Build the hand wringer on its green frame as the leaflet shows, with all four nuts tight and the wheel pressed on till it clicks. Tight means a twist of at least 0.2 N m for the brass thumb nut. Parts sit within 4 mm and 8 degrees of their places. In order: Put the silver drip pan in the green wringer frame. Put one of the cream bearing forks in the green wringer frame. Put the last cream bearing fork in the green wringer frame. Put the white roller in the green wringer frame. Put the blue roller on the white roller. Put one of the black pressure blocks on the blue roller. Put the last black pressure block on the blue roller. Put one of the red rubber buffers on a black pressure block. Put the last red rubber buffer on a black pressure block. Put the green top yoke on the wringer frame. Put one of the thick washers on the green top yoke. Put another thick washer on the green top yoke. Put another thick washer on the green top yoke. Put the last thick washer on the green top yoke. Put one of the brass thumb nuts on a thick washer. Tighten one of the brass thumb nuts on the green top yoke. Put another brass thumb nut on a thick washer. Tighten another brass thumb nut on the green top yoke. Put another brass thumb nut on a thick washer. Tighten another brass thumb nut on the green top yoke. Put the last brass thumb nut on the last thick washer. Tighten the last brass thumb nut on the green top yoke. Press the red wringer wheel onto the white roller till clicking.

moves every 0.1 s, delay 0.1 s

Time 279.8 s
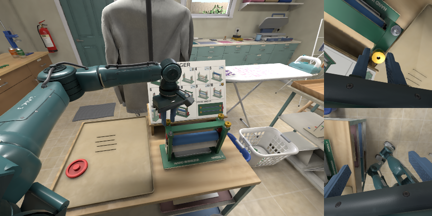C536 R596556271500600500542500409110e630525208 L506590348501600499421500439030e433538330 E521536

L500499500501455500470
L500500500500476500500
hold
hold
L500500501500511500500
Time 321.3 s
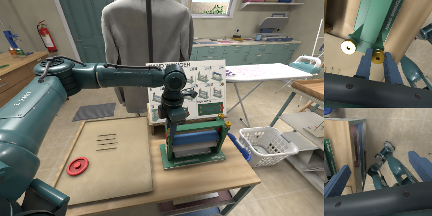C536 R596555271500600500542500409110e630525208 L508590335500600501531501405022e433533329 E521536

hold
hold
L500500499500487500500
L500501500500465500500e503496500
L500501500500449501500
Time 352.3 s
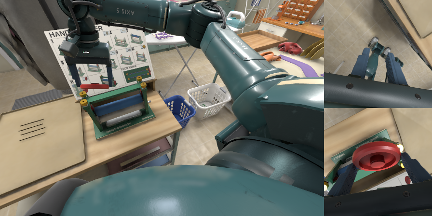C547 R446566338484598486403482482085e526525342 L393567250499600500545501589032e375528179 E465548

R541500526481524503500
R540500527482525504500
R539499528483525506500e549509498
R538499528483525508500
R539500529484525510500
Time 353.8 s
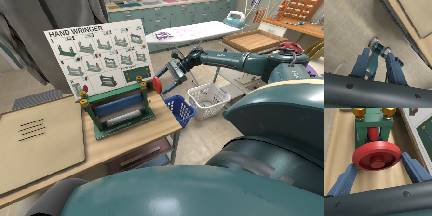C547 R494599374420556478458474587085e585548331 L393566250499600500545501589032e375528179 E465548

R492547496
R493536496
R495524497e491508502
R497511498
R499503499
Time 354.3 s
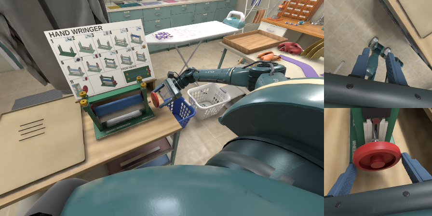C547 R490619373419555478458474587085e579558332 L393567250499600500545501589032e375528179 E465548

hold
hold
R495499499500499500500
R491498498500498501500
R492498497
R494499498
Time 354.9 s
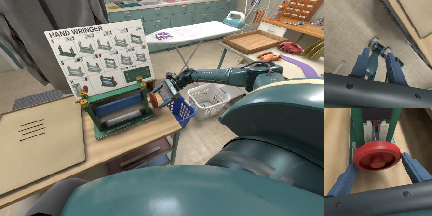C547 R488619372420555477457474586085e577558333 L393567250499600500545501589032e375528179 E465548

R494500497
R494500497
hold
hold
hold
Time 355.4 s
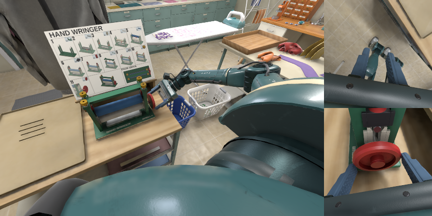C547 R486619371419555477457473586085e576558333 L393567250499600500545501589032e375528179 E465548

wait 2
R497499498
R494500497
R493500497
R495500498
R496500498
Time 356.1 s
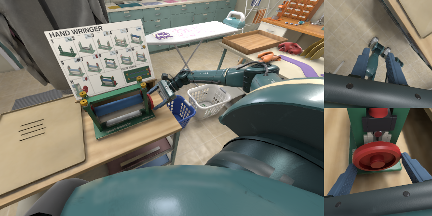C547 R483619370420555477457474586085e576559333 L393567250499600500545501589032e375528179 E465548

R496500498
R496500498
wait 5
R499500499
R501500500
R503500501
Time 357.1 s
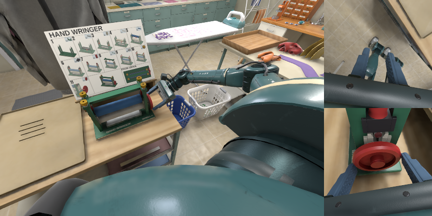C547 R483619370420555477457474586085e575559334 L393567250499600500545501589032e375528179 E465548

R504500502
R504500502
hold
hold
R503500501500500500519
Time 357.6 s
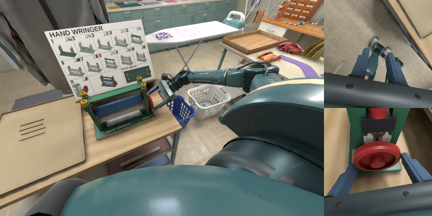C547 R483619370419554477457474586085e576559333 L393567250499600500545501589032e375528179 E465548

hold
hold
hold
hold
hold
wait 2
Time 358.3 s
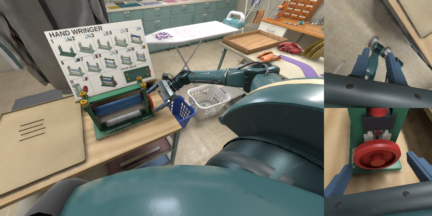C547 R484619370419554477457474586104e576559333 L393567250499600500545501589032e375528179 E465548

R509494505
R518488509
R524483510
R525478506
R524467498
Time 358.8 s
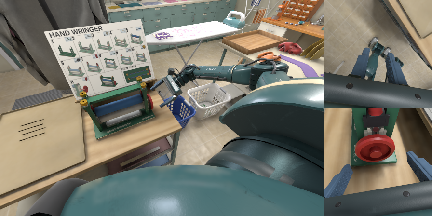C547 R492613373419554477457473586104e579556332 L393567250499600500545501589032e375528179 E465548

R523457490
R523451485
R522451483
R520456485
R517462487
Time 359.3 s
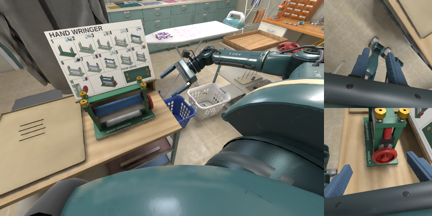C547 R505589367420555477457473586104e594544324 L393567250499600500545501589032e375528179 E465548

R511472491
R507483494
R504491497
R501497499
hold
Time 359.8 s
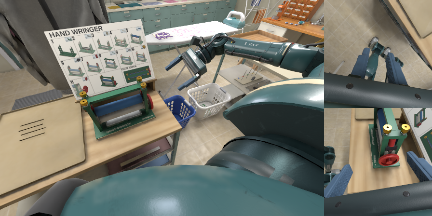C547 R510578363420555477457473586104e601539318 L393567250499600500545501589032e375528179 E465548

hold
hold
hold
hold
hold
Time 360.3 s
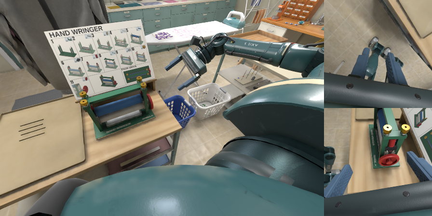C547 R509578363420555477457474586104e601539318 L393567250499600500545501589032e375528179 E465548

hold
hold
hold
hold
hold
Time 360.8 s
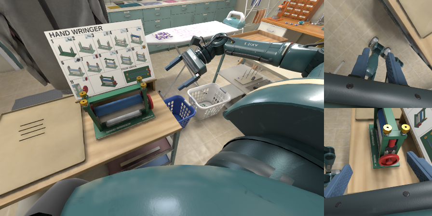C547 R509578363420555477457474586104e601539318 L393567250499600500545501589032e375528179 E465548

done
